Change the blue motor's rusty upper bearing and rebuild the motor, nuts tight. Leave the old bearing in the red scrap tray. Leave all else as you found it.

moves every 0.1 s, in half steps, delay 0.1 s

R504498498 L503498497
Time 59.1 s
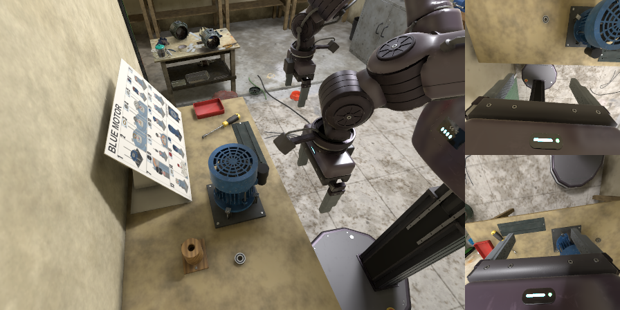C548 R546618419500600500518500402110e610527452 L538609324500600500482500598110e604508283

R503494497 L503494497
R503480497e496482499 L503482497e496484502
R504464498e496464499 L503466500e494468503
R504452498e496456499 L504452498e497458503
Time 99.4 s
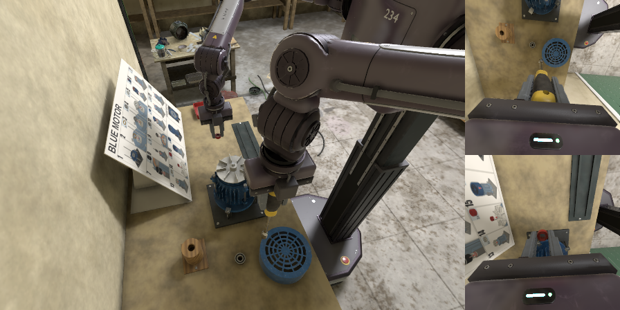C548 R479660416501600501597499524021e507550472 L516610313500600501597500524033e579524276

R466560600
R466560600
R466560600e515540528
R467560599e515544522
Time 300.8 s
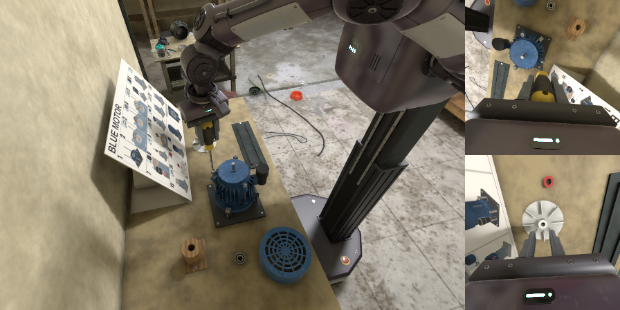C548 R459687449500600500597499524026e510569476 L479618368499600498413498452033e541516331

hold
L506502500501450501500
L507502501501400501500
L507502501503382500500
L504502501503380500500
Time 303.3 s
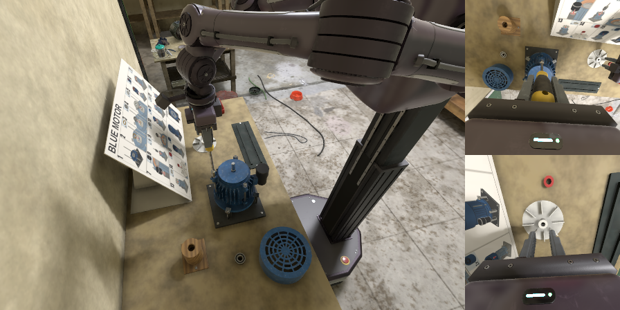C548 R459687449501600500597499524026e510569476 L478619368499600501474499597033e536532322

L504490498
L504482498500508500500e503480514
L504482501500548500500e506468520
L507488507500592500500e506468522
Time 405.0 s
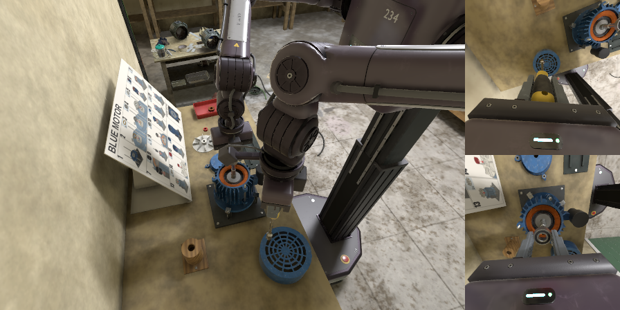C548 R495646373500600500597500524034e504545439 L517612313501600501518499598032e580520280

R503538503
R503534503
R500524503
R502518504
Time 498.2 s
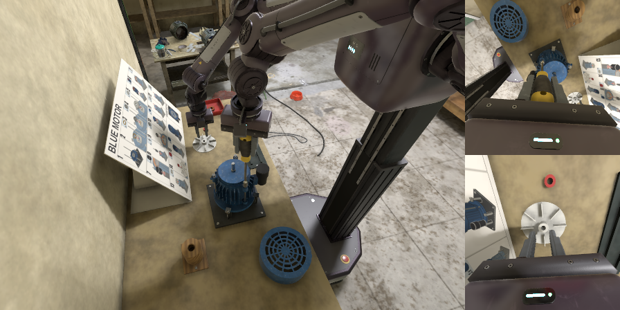C548 R459692449500600500597500524026e510572475 L504619358499600499403500526031e552511312

L504498498500514500500
L504498498500510500500
hold
hold
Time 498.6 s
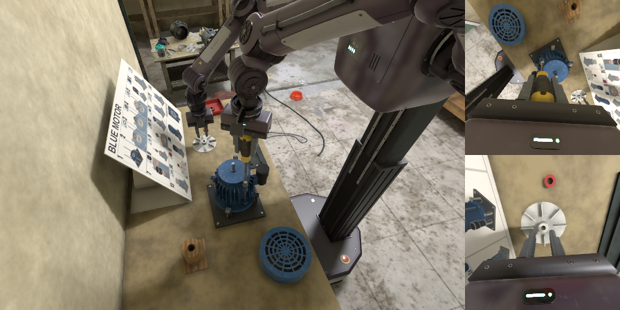C548 R459692449500600500597500524026e510572475 L504619358499600499406500534031e552510312

L504486498500496500500
L504474498500480500500
L503470500501440499500
L501482501500402500500
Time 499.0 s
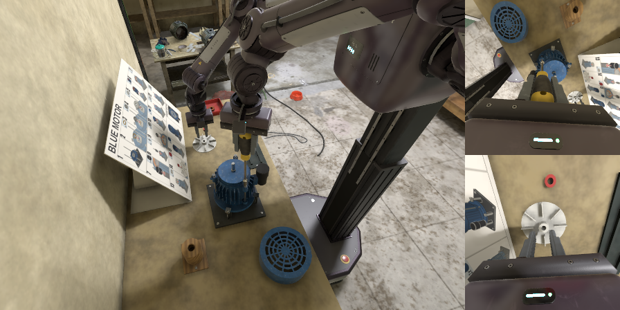C548 R459692449500600500597500524026e510572475 L504618358499600499404500528031e553510312

L497496503500386500500
L490500505500384500500
L482500508500384500500
L481500512500384500500e478528509
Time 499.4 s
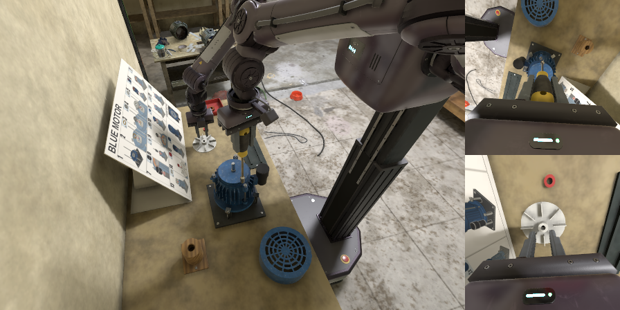C548 R459692449500600500597500524026e510572475 L502615359501600499419500441031e550515309

L479498513500384500500
L476498513499384501500
L472498515499384501500e476528519
L469498515500386500500e480514527
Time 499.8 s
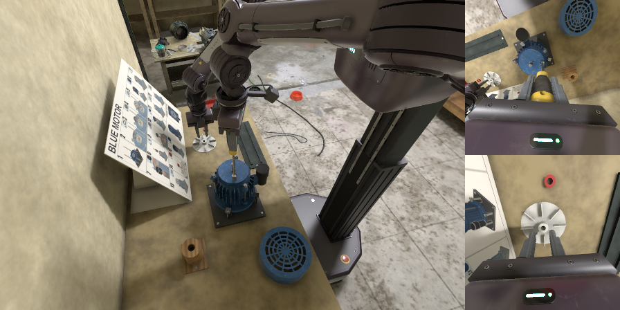C548 R459692449500600500597500524026e510572475 L496616362501600500495500400031e546522311

L469498515500386500500e483506533
L468498514500384503500e483508533
L468498514500384503500e484512529
L469498512500386500500e483514533
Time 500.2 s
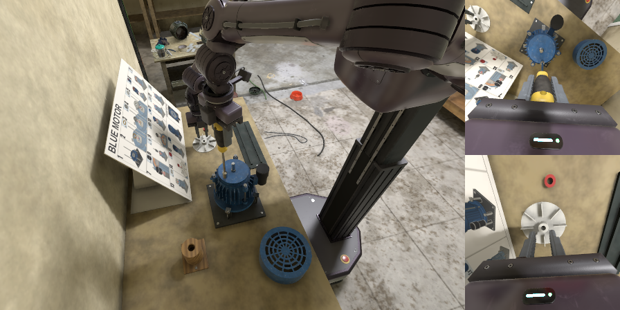C548 R459692449500600500597500524026e510572475 L488616366501600501573500432031e542524316

L473498511500386500500e484510534
L475498509499384501500e487508531
L478498506501384501500e488508527
L482498505501384501500e491508524
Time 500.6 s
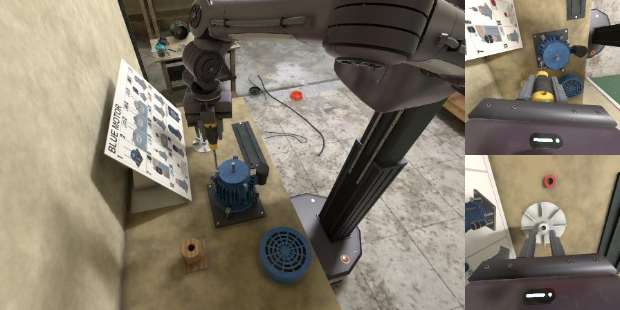C548 R459692449500600500597500524026e510572475 L482615368500600501600500502031e539526322

L489498500500384500500e492510517
L494498497500386500500e492508517
L498498496500386500500e496502513
L501498496500384500500e496508507
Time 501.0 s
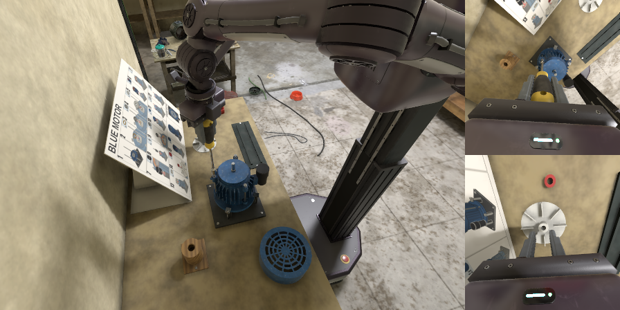C548 R459692449500600500597500524026e510572475 L478616369499600501554500584031e538527325

L504502496500386500500
L504508496500394500500
L503510494500432500500
L503512497500484500500
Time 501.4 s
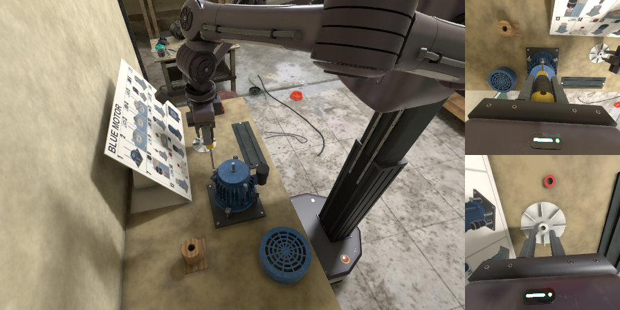C548 R459692449500600500597500524026e510572475 L478616368499600500483500599031e537530324

L504506501501546501500
L506502503501594501500
L506502503501616501500
L506502503500620500500e503476520
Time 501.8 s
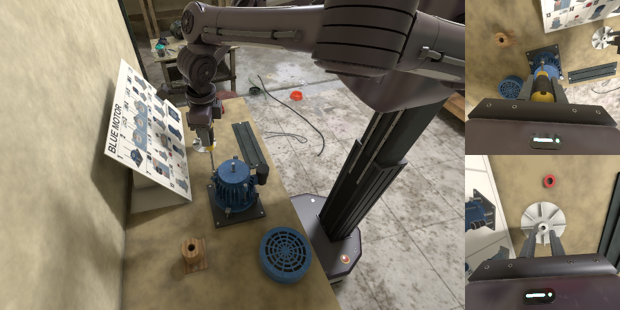C548 R459692449500600500597500524026e510572475 L478618368499600500508500600031e537530324

L506502503500620500500
L507502504500618500500e504474525
L507502504500618500500e504474528
L507502501500618500500e505476527
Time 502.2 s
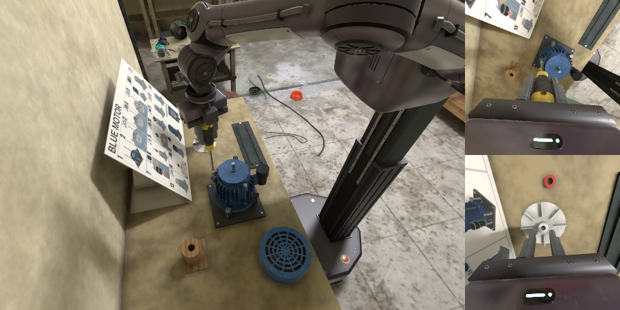C548 R459692449500600500597500524026e510572475 L478618369499600501589500546031e539524327

L507502498500618500500
L507502496500618500500
L508502494500618500500
L508502494499618501500e500494514
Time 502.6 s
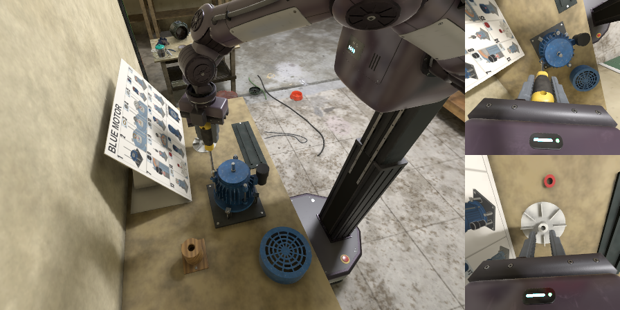C548 R459692449500600500597500524026e510572475 L479618369501600502591500460031e541518331

L508502494499618501500e496506504
L507502493500618500500e494508503
L507502493500618500500e496506504
L505502494500618500500e495508506
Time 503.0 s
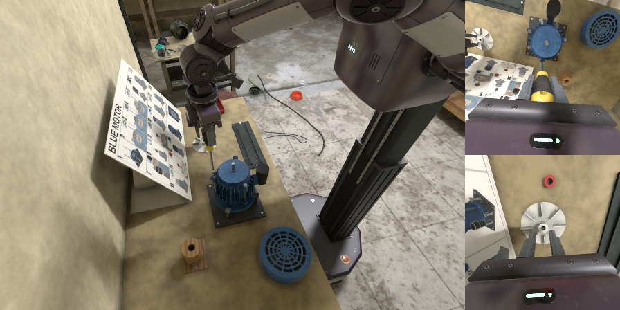C548 R459692449500600500597500524026e510572475 L480618369501600500525500403031e541516332

L504502496500618500500e496506510
L503502497500616500500e497502511
L501502499500616500500e496504510
L501502499500618500500e495508506
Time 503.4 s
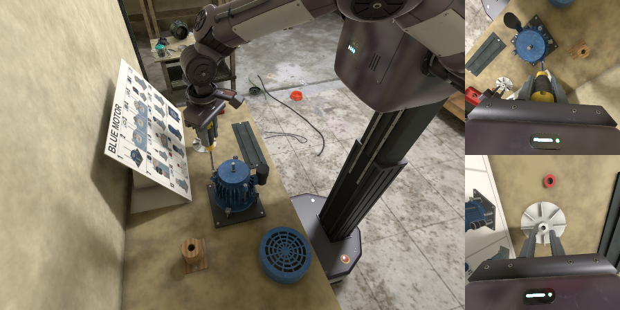C548 R459692449500600500597500524026e510572475 L480618368501600499441500419031e542516333

L500502497501618499500e496508504
L499502499503618500500e496506504
L499502499503618500500e494508503
L497502500501618501500e496506504
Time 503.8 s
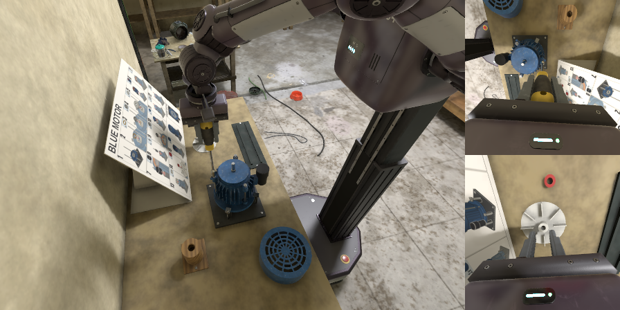C548 R459692449500600500597500524026e510572475 L479618367500600498400500496031e542516334

L497502500501618501500
L500502500501610501500
L500502500501568501500
L501502499500524500500
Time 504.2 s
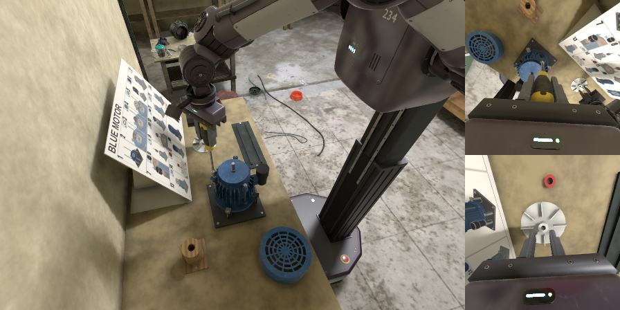C548 R459692449500600500597500524026e510572475 L478618367499600499429500570031e543513336

hold
hold
L504498498
L504494498501490501500
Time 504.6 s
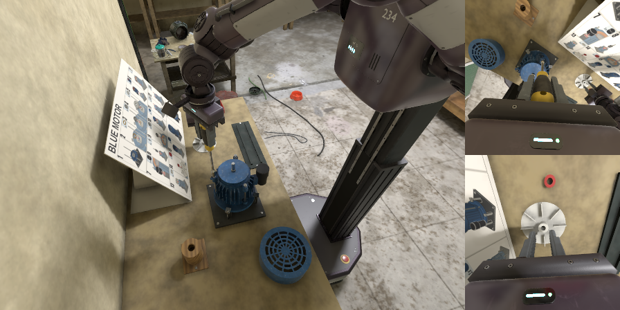C548 R459692449500600500597500524026e510572475 L478618368500600499432500574031e543513337

L504490498501450501500
L506490497500406500500e482534475
L508494497500386500500e479542472
L508498497500382500500e481540479
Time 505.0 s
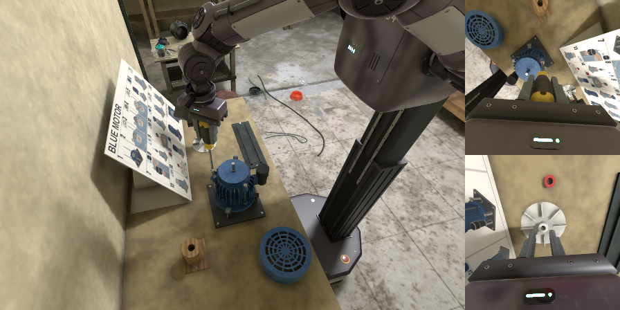C548 R459692449500600500597500524026e510572475 L478617368499600499406500534031e542515333

L507498498500382500500e485534486
L508498500500382500500
L508498500500382500500
L508498500500384500500e489528495
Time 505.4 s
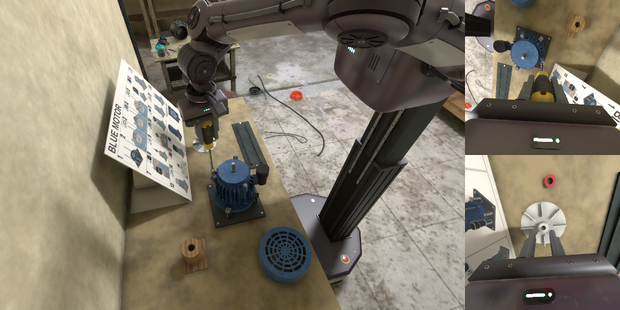C548 R459692449500600500597500524026e510572475 L479617368500600499415500447031e539522328

L507498501500384500500
L506498503500382500500e492518503
L506498503500382500500e496508507
L504498504500384500500e497502509
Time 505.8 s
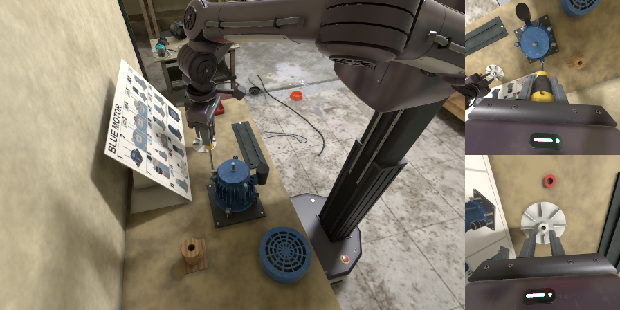C548 R459692449500600500597500524026e510572475 L480617368501600500488500401031e538527325

L503498503500382500500e497502509
L501498501500382500500e496506507
L503498500500382500500e496506507
L503498500500382500500e496504507
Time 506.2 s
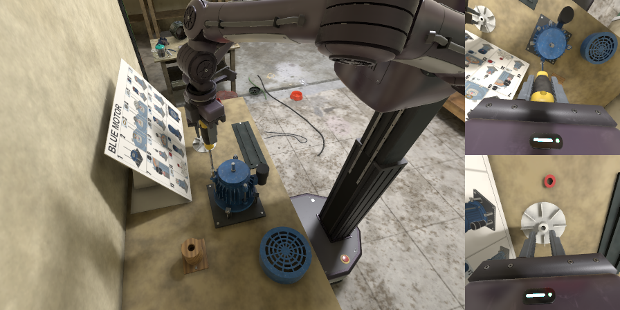C548 R459692449500600500597500524026e510572475 L479617369501600501569500428031e538527326

L501498499500382500500e496508504
L501498499500382500500e495510506
L500498497500382500500e496506507
L500498497500384500500e497502509
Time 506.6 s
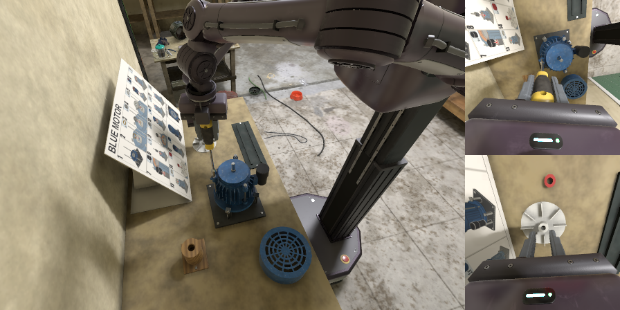C548 R459692449500600500597500524026e510572475 L479617369500600501600499509031e538527325

L500498497500384500500e496506507
L501498496500382500500e496504507
L501498496500382500500e497502509
L503498494500382500500e496506507
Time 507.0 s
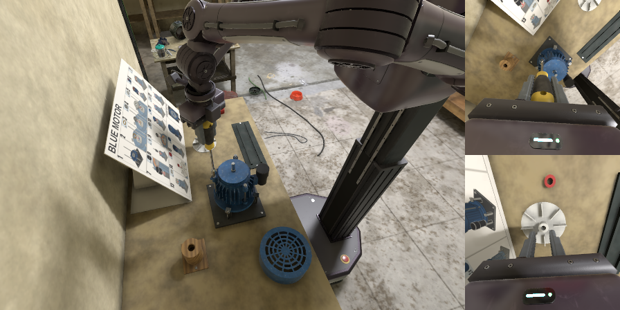C548 R459692449500600500597500524026e510572475 L478617369499600501556499583031e538527325

L504498496500382500500
L504500496500390500500
L504506496500432500500e492522503
L506510497500484500500
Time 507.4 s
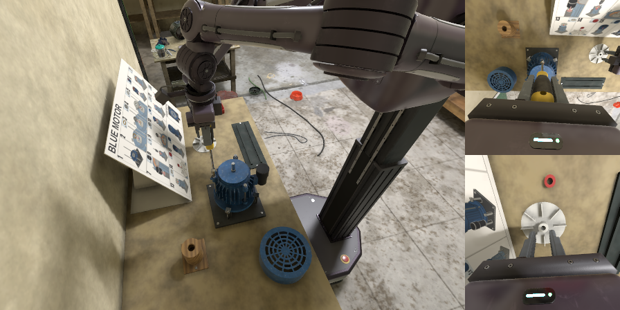C548 R459692449500600500597500524026e510572475 L478617368499600500477500597031e537531324

L506506500500546500500
L504502501500594500500e502482518
L506502503500616500500
L506502503500618500500
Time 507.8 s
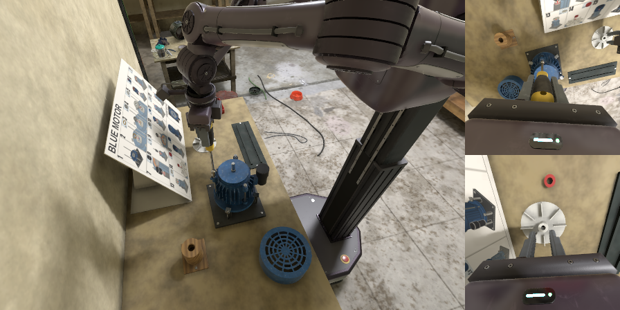C548 R459692449500600500597500524026e510572475 L478618368499600501519500598031e537529325

L506502503500618500500
L507502501500618500500
L507502501500620500500
L507502501500618500500e505474527
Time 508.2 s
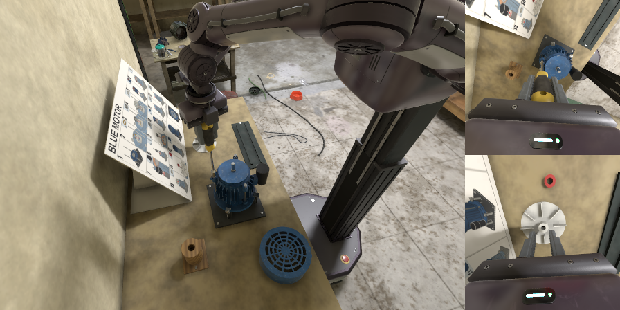C548 R459692449500600500597500524026e510572475 L479618369500600501589500546031e539524327

L508502500500618500500
L508502500500618500500
L508502497500618500500e503490520
L507502496500618500500e500498511
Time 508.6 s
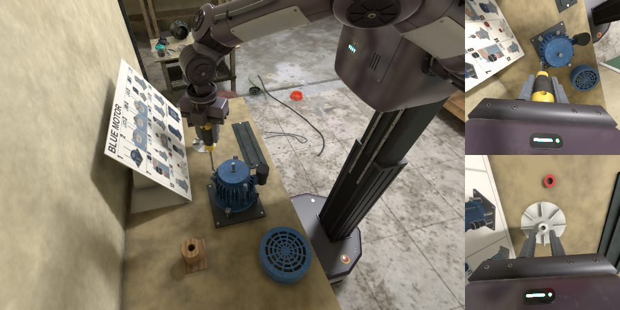C548 R459692449500600500597500524026e510572475 L479618369501600501595500470031e541517332

L507502496501618499500e497502509
L505502494500618500500e496506507
L505502494500618500500e496508504
L505502494500618500500e496506504
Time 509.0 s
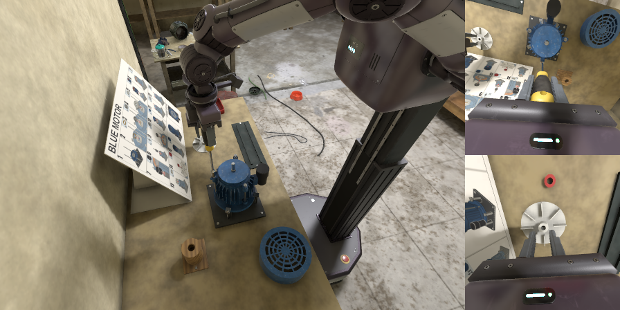C548 R459692449500600500597500524026e510572475 L480618369501600500536500407031e541516333

L504502493500618500500e496504507
L503502494500618500500e496506504
L503502494500616500500e494508503
L501502496500618500500e493510504
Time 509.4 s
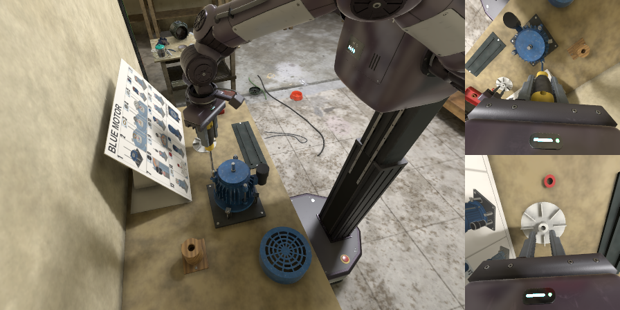C548 R459692449500600500597500524026e510572475 L480618368501600499450499414031e542516333

L500502494501618499500e494510503
L500502494501616499500e494510503
L500502497500618500500e494510503
L501502499500618500500e493510504
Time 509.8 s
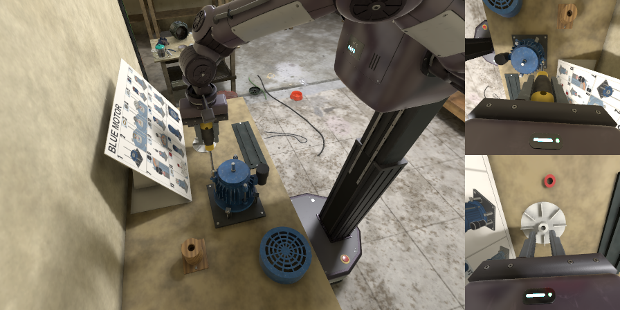C548 R459692449500600500597500524026e510572475 L479618367500600499400500496031e542516332

L500502500500618500500
L500502500500608500500
L503502500500568500500
L504502498500524500500
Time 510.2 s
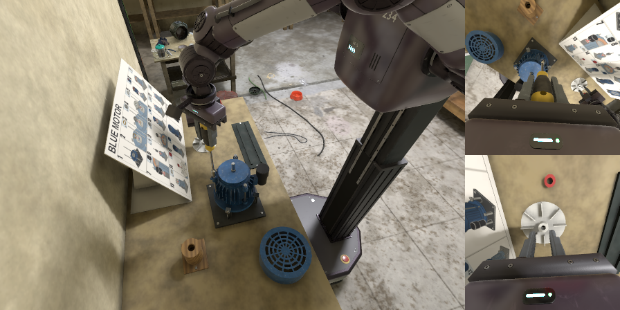C548 R459692449500600500597500524026e510572475 L478618368499600499429500570031e542514334

hold
hold
L503498497
L504494498500492500500
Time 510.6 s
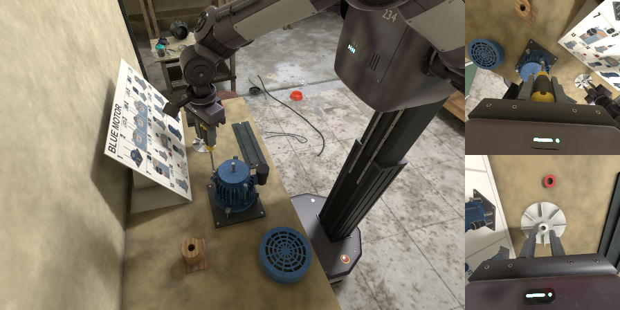C548 R459692449500600500597500524026e510572475 L478618368499600499432500574031e543513335

L506490497500452500500
L506490497500412500500
L506494497500394500500
L508498497500390500500
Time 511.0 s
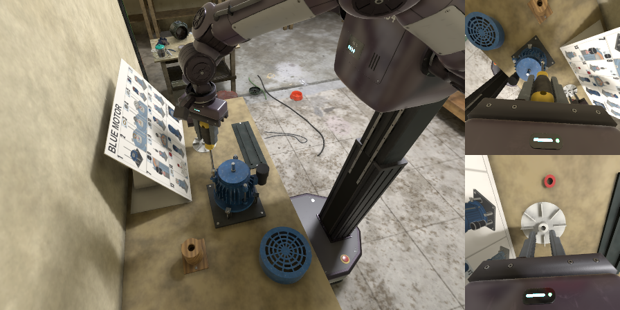C548 R459692449500600500597500524026e510572475 L479617367500600499407500537031e542515333

L508498497500390500500
L507498498500392500500
L507498501499392501500
L507498501499392501500
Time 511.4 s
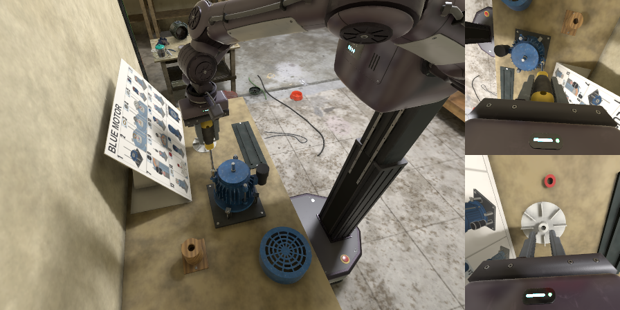C548 R459692449500600500597500524026e510572475 L479617367501600499410500456031e540521328

L507498501500392500500
L507498501500390500500e491524497
L504500501500390500500e495512506
L504500501500392500500e496506507
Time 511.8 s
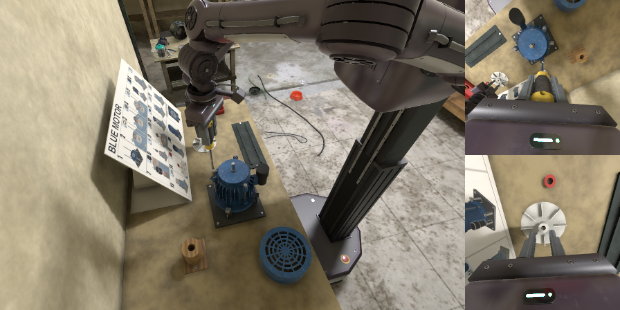C548 R459692449500600500597500524026e510572475 L480617368501600499472500404031e538526325

L504498504500392500500e496506507
L503498503500390500500e497506506
L501498501500390500500e499502507
L501498501499392501500e497506506
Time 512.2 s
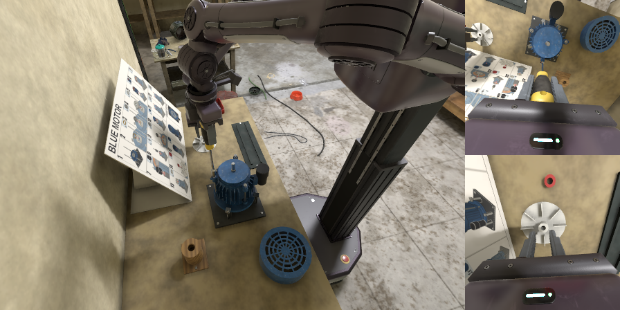C548 R459692449500600500597500524026e510572475 L480617369502600501552500414031e538527325

L501498501499392501500e496508504
L501498499500390500500e497506506
L500496497500390500500e497506506
L500498497500392500500e497506506
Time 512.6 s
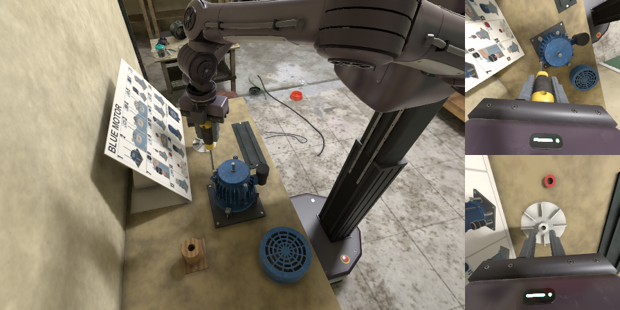C548 R459692449500600500597500524026e510572475 L479617369501600501598499480031e538527325

L500498497500392500500e497500509
L500498497500390500500e497504506
L500498497500390500500e497508503
L501498496500392500500e497506506
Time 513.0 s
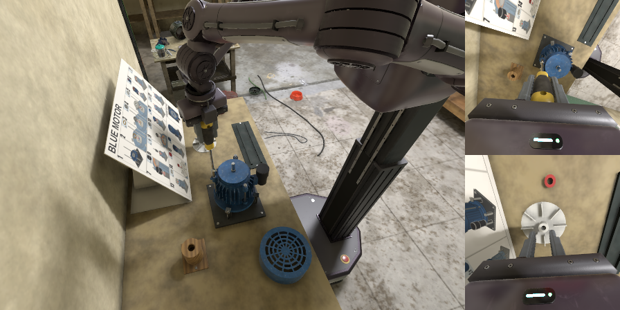C548 R459692449500600500597500524026e510572475 L478617369500600501581500559031e538528325

L503498494500392500500e497504506
L504498496500390500500e497502506
L504498496500390500500
L504500496500398500500e493520502
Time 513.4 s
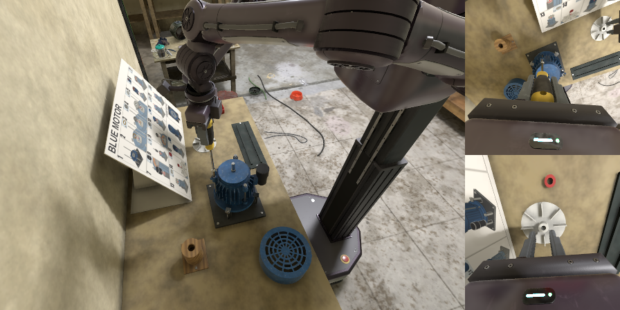C548 R459692449500600500597500524026e510572475 L478617368499600500511500599031e538528325

L504506496500436500500
L504510496500486500500
L506508500500546500500
L506502503500594500500
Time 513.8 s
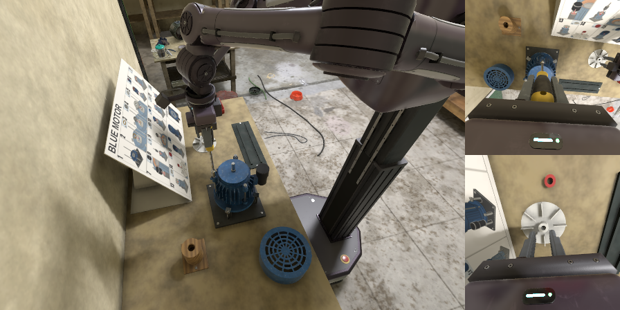C548 R459692449500600500597500524026e510572475 L478618368499600500479500598031e537531324

L506502503500616500500e503478520
L506502503500620500500
L506502503500620500500
L507502501500618500500
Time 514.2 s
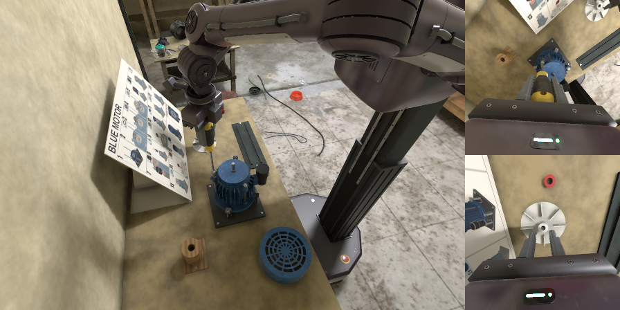C548 R459692449500600500597500524026e510572475 L478618369499600501560500580031e538526326

L507502501500618500500
L508502500500618500500
L508502500500618500500e508474529
L508502500500620500500
